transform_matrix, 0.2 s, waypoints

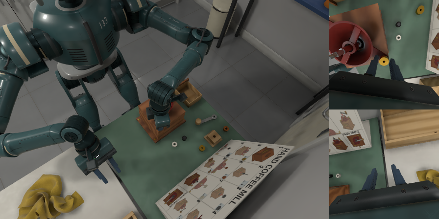R 533 -177 143, 56 6 -83, 10 -99 0, 40. L 469 63 140, 0 0 -100, 92 -39 0, 31. Base. Camera 731 -138 849, -37 31 -87, 58 81 4
right matrix: 0.824 0.104 0.557 0.533 0.087 -0.995 0.058 -0.177 0.560 0.000 -0.828 0.143; gripper: 0.040
left matrix: 0.385 0.923 0.001 0.469 0.923 -0.385 0.002 0.063 0.003 0.000 -1.000 0.140; gripper: 0.031
base: 0.000 0.000 0.000

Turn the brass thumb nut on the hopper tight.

left matrix: -0.084 0.996 0.000 0.469 0.996 0.084 0.003 0.063 0.003 0.000 -1.000 0.140
